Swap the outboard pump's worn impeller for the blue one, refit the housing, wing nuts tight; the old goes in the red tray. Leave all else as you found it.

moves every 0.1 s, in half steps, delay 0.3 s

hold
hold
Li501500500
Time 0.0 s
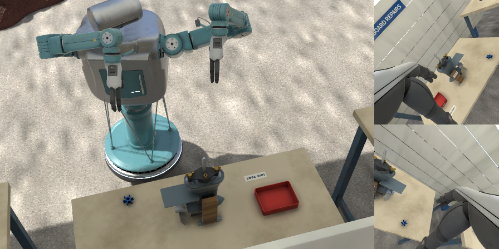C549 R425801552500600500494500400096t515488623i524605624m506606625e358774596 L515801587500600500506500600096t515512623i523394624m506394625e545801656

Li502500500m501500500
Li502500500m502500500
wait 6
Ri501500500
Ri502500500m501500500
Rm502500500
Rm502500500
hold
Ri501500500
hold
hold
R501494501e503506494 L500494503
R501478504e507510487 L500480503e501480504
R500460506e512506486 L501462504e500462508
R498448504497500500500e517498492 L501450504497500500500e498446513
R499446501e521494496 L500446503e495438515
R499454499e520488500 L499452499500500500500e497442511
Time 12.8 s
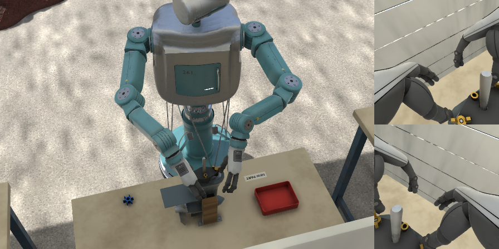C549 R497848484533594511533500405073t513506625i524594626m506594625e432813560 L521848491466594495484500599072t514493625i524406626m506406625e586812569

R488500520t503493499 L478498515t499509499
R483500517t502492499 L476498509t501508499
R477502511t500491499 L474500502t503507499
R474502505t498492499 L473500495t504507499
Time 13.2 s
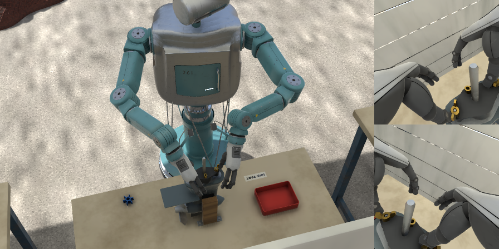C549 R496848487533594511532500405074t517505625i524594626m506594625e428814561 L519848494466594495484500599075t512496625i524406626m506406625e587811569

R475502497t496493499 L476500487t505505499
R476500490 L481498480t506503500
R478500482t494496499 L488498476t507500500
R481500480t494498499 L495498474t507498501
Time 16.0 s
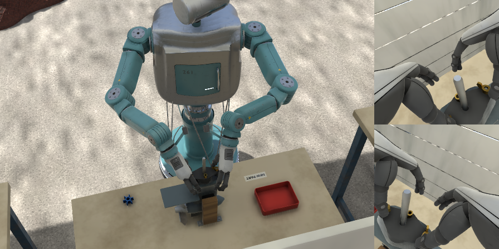C549 R491847488533594511532500405082t520497625i524594626m506594625e423815562 L513848491466594495485500599086t514507623i524406626m506406625e580811567

R502500476t495504500 L524500488t499492501
R509500478t497505500 L530500494t497492501
R516500482t498506500 L530500502t496492501
R519500488t499506501 L527502508t494493501
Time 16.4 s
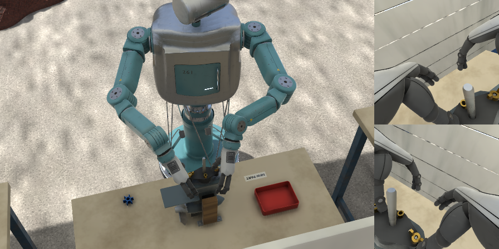C549 R489847484533594511532500405086t514493623i524594626m506594625e425814562 L515847488466594495485500599084t521505624i524406626m506406625e579811566

R521500493t501505501 L521504516t492496501
R524500499t502505501 L515502522t491499500e528496509
R524500505t504506501e509494497 L506502524t492502500
R521500510 L497500523t495505499
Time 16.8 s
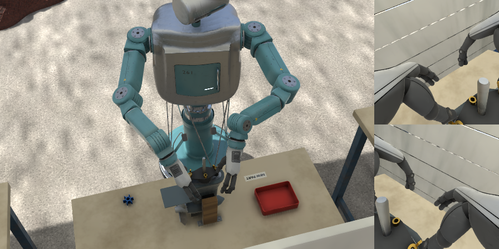C549 R491847481533594511532500405082t511497623i524594626m506594625e431813560 L519847488466594495484500599075t521496625i524406626m506406625e583811567

R517498517t506504501 L487500521t497507499
R512500522t506501501 L481500518t498509499
R506502524t507499501 L478500512t500509499
R498502524t506497500 L476500506t502509499
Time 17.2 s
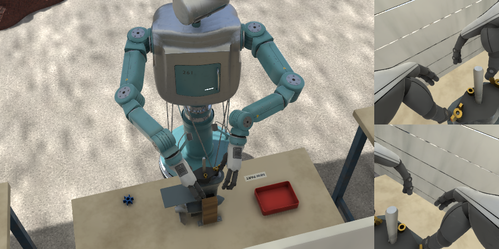C549 R496847482532594511533500405076t511503624i524594626m506594625e432812560 L520847493466594495484500599073t512494625i524406626m506406625e587811569

R490502521t505496500 L475498497t504508499
R484500518t503494500 L478498488t505506499
R481500512t501493499 L483498483t506504499
R480502505t499492499 L488496481t507502500
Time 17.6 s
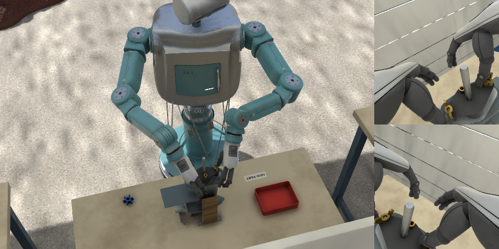C549 R497847486533594511532500405074t516506625i524594626m506594625e429813561 L516848495466594495485500599079t510500624i524406626m506406625e586811568

R484502501t497492499 L492496486t508499501
Rt496493499 Lt508497501
R494502500t495494499 Lt507495501
Rt494495499 Lt505494501
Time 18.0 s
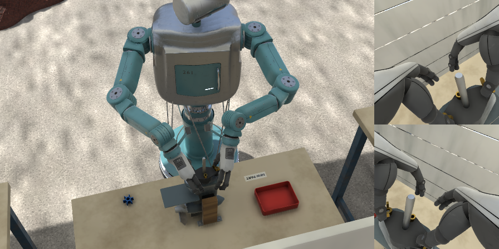C549 R494847488533594511532500405077t520502625i524594626m506594625e424814561 L514847492466594495485500599086t512507623i524406626m506406625e582811567

Rt494496499 Lt504494501
Rt494497499 Lt502494501
Rt494498499 Lt502493501
Lt501493501
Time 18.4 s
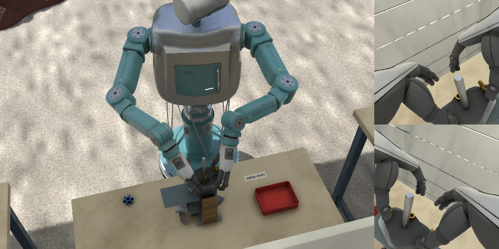C549 R493847489533594511532500405081t518498625i524594626m506594625e424814562 L513847492466594495485500599084t517505624i524406626m506406625e581811567

Rt494499499
Lt500494501
Rt495500499
Lt500494501
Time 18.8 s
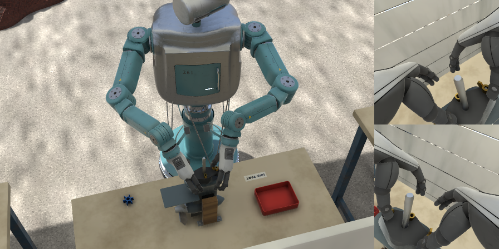C549 R493847489533594511532500405082t516497624i524594626m506594625e424814562 L513847492466594495485500599081t517502624i524406626m506406625e581811567

Rt496500499 Lt499495500
Lt499495500
Rt497500500
Rt497500500
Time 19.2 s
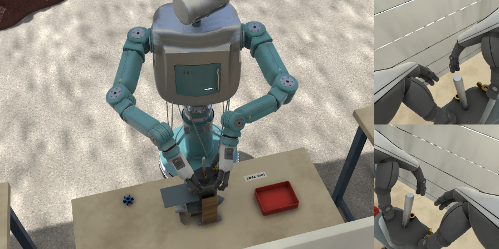C549 R493847489533594511532500405081t514498624i524594626m506594625e424814562 L513847492466594495485500599079t517500625i524406626m506406625e581811567

hold
R494502497t497501500 L502498493t499496501
R487502495t498501500 L502498487
R480502494 L505498479t499496501
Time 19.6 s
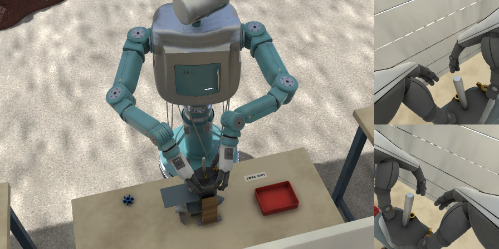C549 R493847489533594511532500405081t514498624i524594626m506594625e424814562 L513847492466594495485500599079t516500624i524406626m506406625e581811567

R476502490 L509500475
R479502484 L513500476
R485502478t497501500 L522500482
R494500476 L527500491t497495500
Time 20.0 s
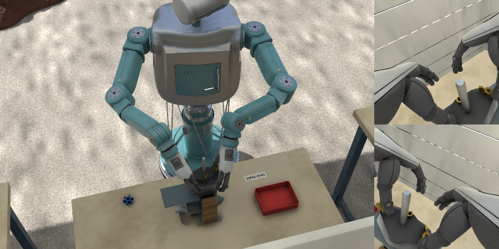C549 R491847488533594511532500405080t515499624i524594626m506594625e423814562 L513847490466594495485500599081t516502624i524406626m506406625e580811566

R502500476t497503501 L530500496
R508500479 L527500505
R513500482t498506501 L524502513t495500500
R517500486t500507501 L516502520t495502499
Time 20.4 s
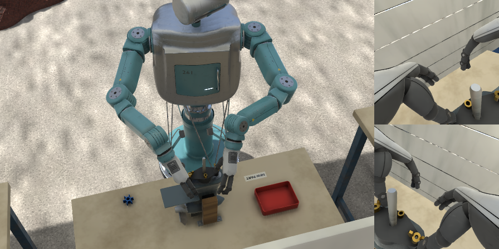C549 R489847484533594511532500405083t514496624i524594626m506594625e426813561 L517847487466594495485500599076t518497625i524406626m506406625e581810567

R523498492 L508500523t496504499
R523498498t503506501 L499498523t498506499
R524500505t505505501 L491500522t499507499
R521500510 L485500519t499509499e504494502
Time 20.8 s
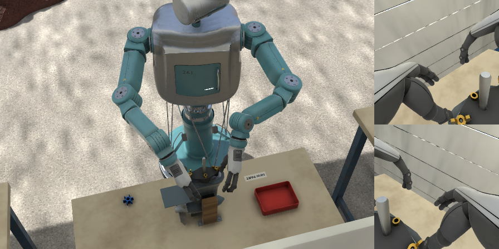C549 R491847481533594511532500405081t511498624i524594626m506594625e430812560 L521847490466594495484500599073t514494625i524406626m506406625e585811568

R518500516t506501500 L481500515t500509499
R511500520t506499500 L476498509t502508499
R505500523t506497500 L474498502t503507500
R499500523t504495500 L475498494t504506500
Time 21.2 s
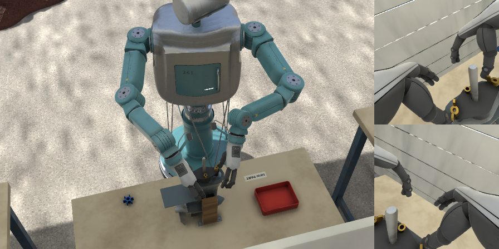C549 R496847482533594511533500405075t512504625i524594626m506594625e433812560 L519847494466594495484500599077t511498624i524406626m506406625e587811569

R494500522 L478498488t505504500
R488500520t503494499e469500505 L481498483t506501500
R481502515t502493499 L486498477t506499501
R477502508t500492499 L495498474t506497501
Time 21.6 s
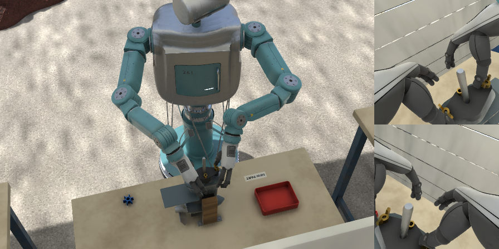C549 R497847486533594511533500405075t516505625i524594626m506594625e429814561 L515847494466594495485500599084t511505624i524406626m506406625e584811568

R474502502t498493499 L503500475t505495501
R475500497t496494499 L510500476t504492501
R476500490t495495499 L517500483t499495501
R481500483t494497499 L524500491t498498500
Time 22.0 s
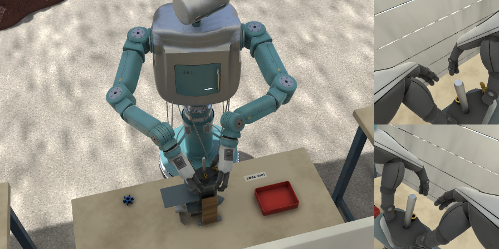C549 R494847489533594511532500405079t520500625i524594626m506594625e424814562 L513847490466594495485500599085t516506624i524406626m506406625e580810566

R486502480t493499499 L526500498t497499500
R492502480t493501499 L521502505
R493500487t493502500 L513500505t499500500
R496500493t494504500
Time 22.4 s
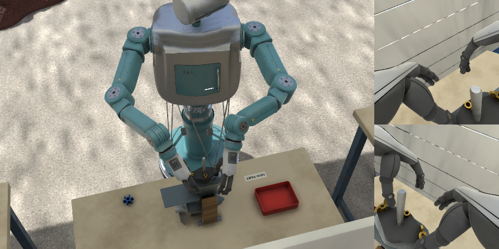C549 R490847487533594511532500405084t519495624i524594626m506594625e422814562 L517847487466594495485500599079t516501625i524406626m506406625e579810566

hold
Rt499504501
Rt503502501
Rt504501501
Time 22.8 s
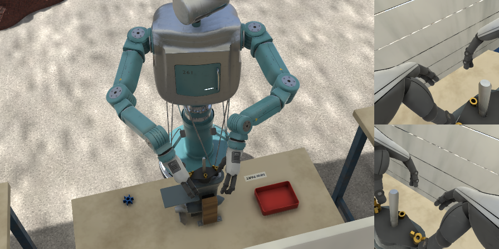C549 R489847485533594511532500405083t512497623i524594626m506594625e424813561 L519847487466594495485500599079t515500624i524406626m506406625e582811567

hold
hold
hold
R500478503t501501500m500499500 L497482500t500499500m500501500
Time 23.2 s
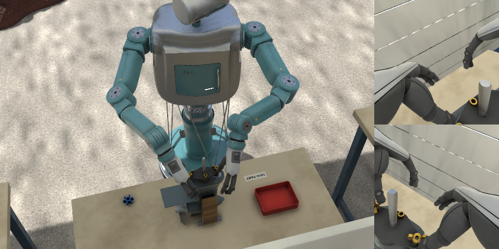C549 R489847485533594511532500405080t514499624i524594626m506594625e424813561 L519847487466594495485500599079t515501624i524406626m506406625e582811567

R498458507499498501500t501506500i500494500m500493500 L496464504500502500500t500493500i500506500m500507500
R500458514496488507500t500512500i500489500m500488500 L493460513499508493500t500488500i500511500m500512500
R501476521491480514500t500512500i500489500m500488500 L490474524499516484500t500488500i500511500m500512500
R504490524490474518500t500511500i500489500m500489500 L489486529499522479500t500489500i500511500m500511500
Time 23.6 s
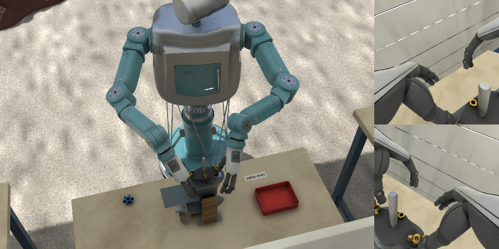C549 R489843485532594511533499406077t515501624i524593626m506592625e424811561 L518843488466594495485500599076t515499624i524407626m506408625e582809567

R502494523490472518500t500503500i500496500m500495500 L489494532501526477500t500497500i500504500m500505500e503478500
R504496524490470518500t500503500i500495500m500496500 L488496534501526477500t500497500i500505500m501504500
R502496526488470520500t500503500 L488496534499526479500t500497500
R502496526488472520500 L488496534499526479500t500492499i500505499m500505499
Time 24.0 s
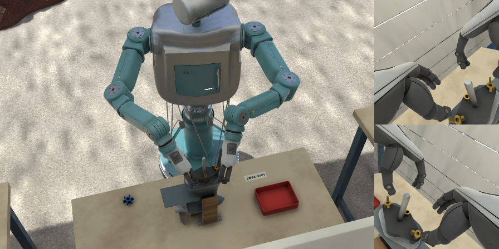C549 R489840490520598509548498412051t515513625i524580626m506578625e422809561 L517840493478598498500502600050t515486625i524420626m506422625e582805566

R502496523488474517500t500507499i500496499m500496499 L489496532499524479500t500499500i500501500m500501500
R502496520491478514500t500501500i500499500m501500500 L491496528499520482500t500501500m500499500
R501498516494484511500m500501500 L492498518500514486500t500502500
R501498507497490506500i500502500 L497500508
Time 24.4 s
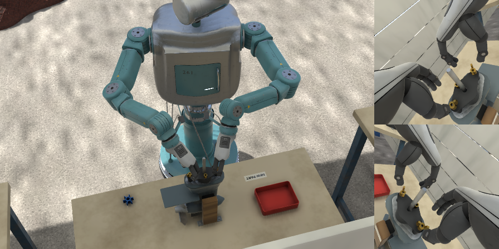C549 R489839495505600503565499424044t515517624i524576625m506576625e421808561 L515839500494600500518501598041t515481624i524424625m506425625e582802566

R501500501i500501500m500501500 L498500504501502499500
hold
hold
hold
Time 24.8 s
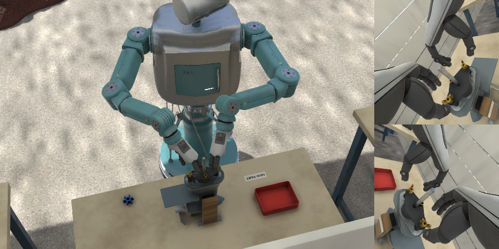C549 R489838497500600500571500430045t515517624i524577625m506577625e421807561 L514839503500600500524500597045t515483624i524423626m507423625e581801566

R501516501t500506500i500495500m500495500 L499514499t500495500i500506500m500505500
R501530501500498500500e496508501 L499528499
R500536500i500495500m500495500 L500536500i500506500m500505500
R500532500500498500500t500505500i500495500m500495500 L501534499t500496500i500506500m500505500
R499528501t500504500i500495500m500495500 L500526500i500506500m500505500
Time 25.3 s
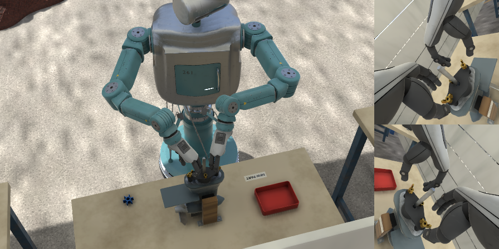C549 R489841497500600500572500430040t515519625i524574626m506574625e421809562 L514840503500600500524500597040t515481624i524426626m507426625e581802566

R500522500t500504500i500494500m500495500 L500520500t500497500i500506500m500505500
Rt500505500i500494500m500495500 L500510500t500496500i500506500m500505500
R500504500t500505500i500494500m500495500 Li500506500m500505500
Rt500505500i500494500m500495500 L500500500t500496500i500506500m500505500
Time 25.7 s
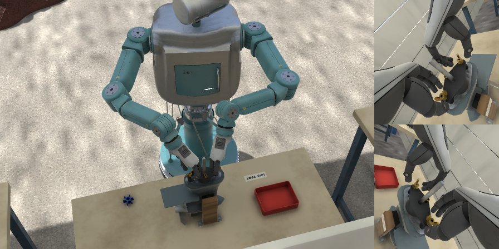C549 R489846497500600500573500431030t515524625i524569626m506569625e420811562 L514846503500600500524500597030t515477624i524433626m507431625e582805566

Rt500505500i500494500m500495500 Lt500496500i500506500m500505500
Rt500505500i500494500m500495500 Lt499496500i500507499m500505500
Rt500505500i500494500m500495500 Lt499496500i500507499m500505500
Rt500505500i500494500m500495500 Lt500495500i500501500m500505500
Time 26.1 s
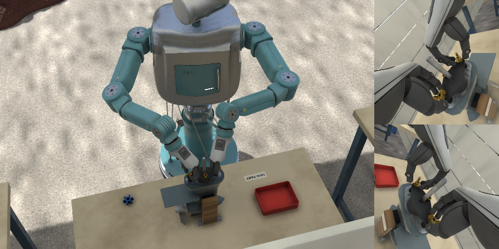C549 R489848497500600500572500431017t515530625i524562626m506563625e420811562 L514847503500600500524500597019t516473624i524440626m507437625e582806566

Rt500502499i500498499m500499499 Lt500495500i499500500m500501500
Rt500508497i499497498m500497498 Lt500495500
Rt501514495i498495497m499495497 Lt500498500i499504499m500503499
Rt502517494i498493497m499493497 Lt501493497i499507497m499507497
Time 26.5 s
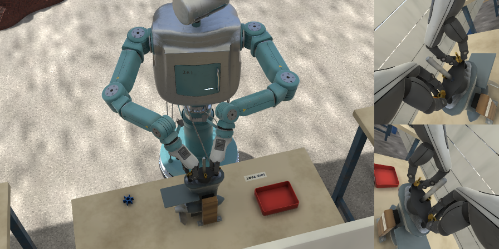C549 R489848497500600500572500431008t516534625i525555626m506558626e420811562 L514847503500600500524500597009t515468624i525445626m507442626e582806566

Lt501487495i498510496m499510496
Rm500493497 Lt501485495
Rt501514495i498493497
hold
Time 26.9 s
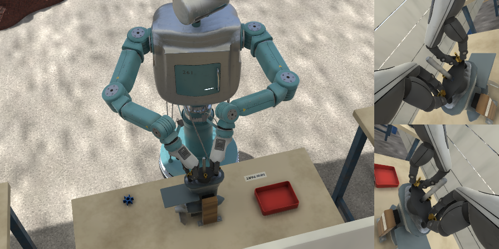C549 R489848497500600500572500431006t515536624i524555625m506558625e420811562 L514847503500600500524500597007t515466625i524445626m507443626e582806566

Lt501487495
hold
R500494500 L500494500
R500482500 L500482500
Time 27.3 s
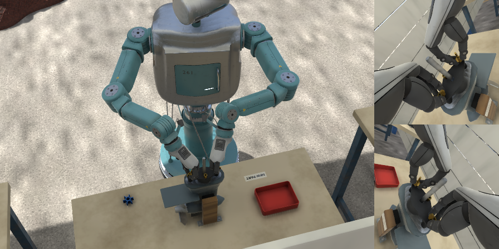C549 R489848497500600500572500431005t516536624i524555625m506558625e420811562 L514847503500600500524500597005t515465624i524446625m506443626e582806566

R494468503 L508468506
R483456511 L521456513e522472506
R461460526 L546462525
R434478544500502500500 L574480540500498500500
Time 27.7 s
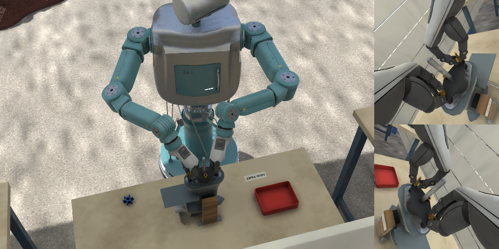C549 R489846497500600500572500431005t515536624i524555625m506558625e420811562 L514846503500600500524500597005t515465624i524446625m506443626e582805566

R414496554 L585508552
R407506559500502500500e401508550 L581536556
R410522556e407510556 L560566551
R417544552503504500500 L532588542
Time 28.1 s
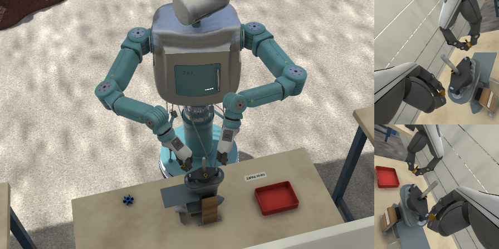C549 R481839502500600500572500431005t515536624i524555625m506558625e411809564 L523839508500600500524500597005t515465624i524446625m506444626e591801570

R432570542503504500500 L509604533
R451588530 L499608528e508546514
R468600522500502500500 L498610530t500487496i498507498e505544514
R480606514500504500500 L496608528
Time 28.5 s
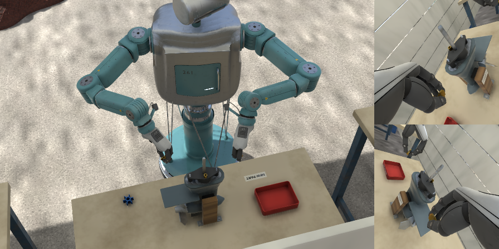C549 R463844514500600499571499429005t515536624i524555625m506558625e392812576 L536851518500600500523500597005t515465624i524446625m506444626e605808579

R484608510 L496608528500498500500
R486610508501502501500 L496610528
R486608508500502500500 L496608528
R487608510500502500500 L498608527e490552515
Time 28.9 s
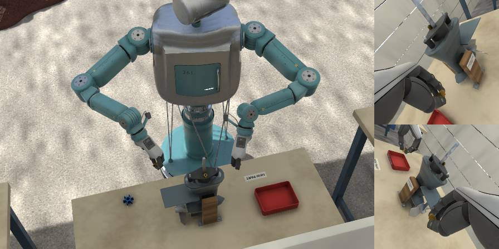C549 R455866519501600500569499427005t515536624i524555625m506558625e385822585 L535877525500600500523500597005t515466624i524447626m506444626e606821583

R484608510500504500500 L499608528e487550515
R486608511i499493498m500492496 L496608528e484552518
R486606508 L497598523e481550518
R486608508500502500500 L500582514e480542514
